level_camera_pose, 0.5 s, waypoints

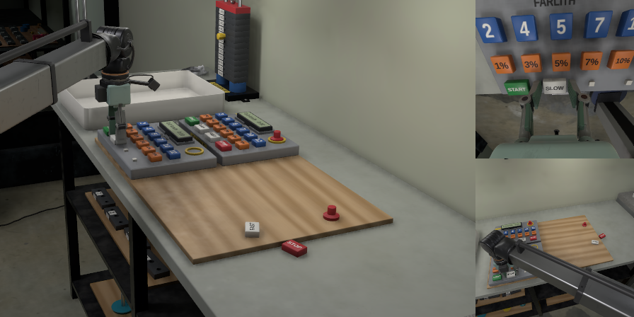R -276 561 1579, 0 100 0, 43 0 -91, 48. Base. Camera 618, 1 36 93, 100 -3 0
R431640645500600500543500409048 B500500500

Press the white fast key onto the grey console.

R435633640500600500547500412043
